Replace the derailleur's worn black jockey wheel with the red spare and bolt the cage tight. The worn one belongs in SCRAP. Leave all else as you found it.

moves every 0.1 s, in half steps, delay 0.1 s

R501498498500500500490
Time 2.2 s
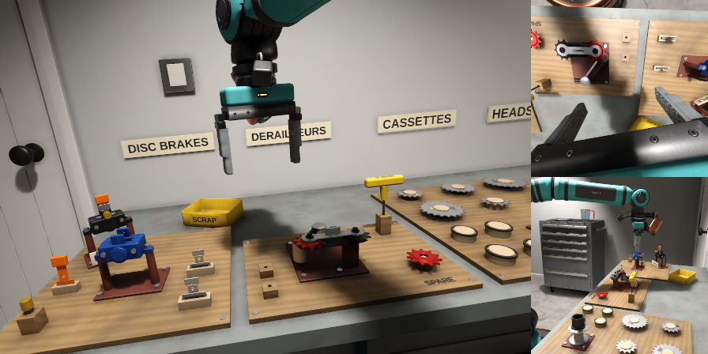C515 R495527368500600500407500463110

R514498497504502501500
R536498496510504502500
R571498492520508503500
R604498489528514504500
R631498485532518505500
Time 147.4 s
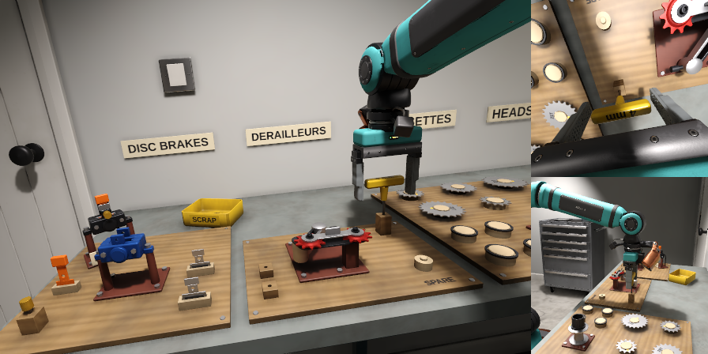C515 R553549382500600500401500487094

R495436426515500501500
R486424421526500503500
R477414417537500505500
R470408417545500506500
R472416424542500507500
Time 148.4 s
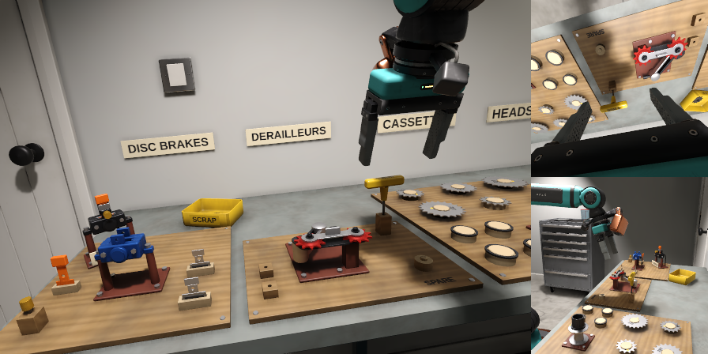C515 R547524358496594534401500488094

hold
hold
hold
hold
hold
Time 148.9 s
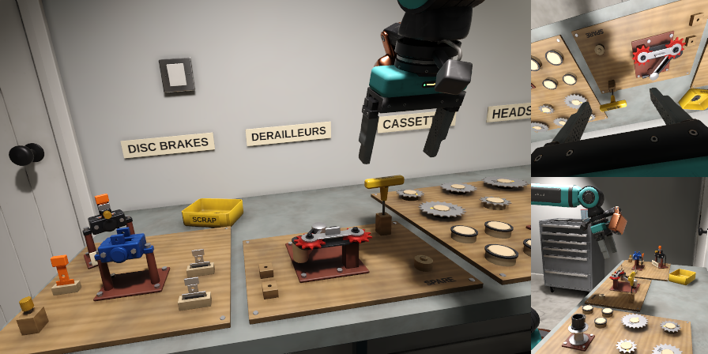C515 R547524358496594534401500488094

hold
hold
hold
hold
hold
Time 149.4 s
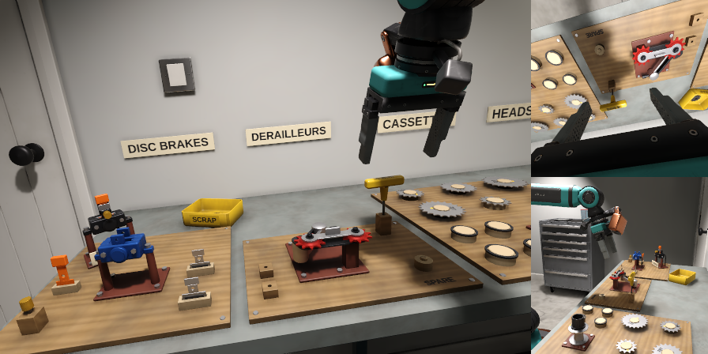C515 R547524358496594534401500488094

done
